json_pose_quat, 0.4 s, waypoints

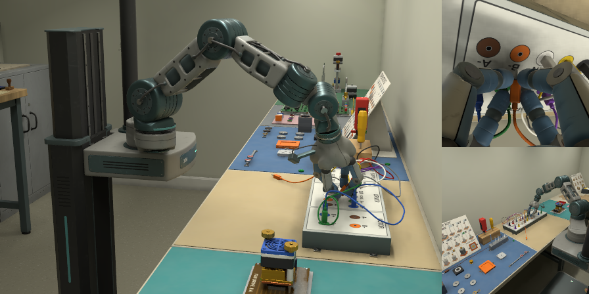R 623 -160 77, 20 37 -91, 36 83 41, 18, tips 0 -16 157, 16 0 157, 0 21 158, -21 0 158. Base. Camera 617 -1551 525, -21 95 -24, 98 22 1
{"arm": {"position": [0.623, -0.160, 0.077], "rotation": [0.061, 0.203, 0.956, 0.204], "gripper": 0.018, "thumb": [0.000, -0.016, 0.157], "index": [0.016, 0.000, 0.157], "middle": [0.000, 0.021, 0.158], "ring": [-0.021, 0.000, 0.158]}, "base": [0.000, 0.000, 0.000]}

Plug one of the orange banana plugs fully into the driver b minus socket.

{"arm": {"position": [0.623, -0.160, 0.076], "rotation": [0.060, 0.203, 0.956, 0.204], "gripper": 0.010, "thumb": [0.000, -0.008, 0.157], "index": [0.009, 0.000, 0.158], "middle": [0.000, 0.020, 0.158]}}
